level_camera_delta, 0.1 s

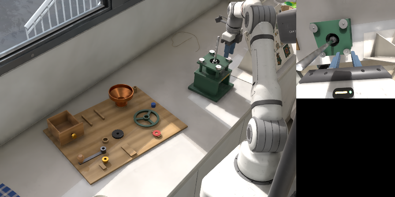R 401 1023 1591, -1 100 0, 65 1 76, 35. Base. Camera 1233, 1 64 77, 100 -2 0

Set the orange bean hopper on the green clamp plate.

R484467478500497500486 B500500500
